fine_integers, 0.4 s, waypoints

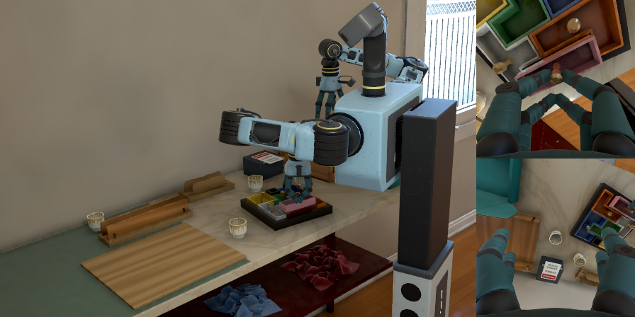R 337 -320 299, 0 0 -100, 0 100 0, 112, tips 19 -66 131, 19 66 131, -19 66 131, -19 -66 131. L 324 -49 86, 1 2 -100, -82 -57 -2, 8, tips 19 13 130, 19 -12 131, -19 -5 130, -19 5 130. Base. Camera -546 1488 872, 55 -76 -34, -82 -56 -6
33728,-31971,29947,-5,-31390,-14,11170,1858,-6586,13115,1857,6571,13121,-1857,6571,13121,-1857,-6571,13121,32430,-4850,8599,-27614,14500,-73,833,1853,1294,13029,1857,-1159,13078,-1857,-456,13012,-1857,531,13011,0,0,0

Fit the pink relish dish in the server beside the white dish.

33712,-31892,29972,-5,-31400,2,11170,1858,-6583,13116,1857,6567,13123,-1857,6567,13123,-1857,-6567,13123,32220,-5140,8043,-27614,14495,-80,0,1853,-693,12091,1857,1934,11180,-1857,2248,11180,-1857,-2128,11238,-1,6,5
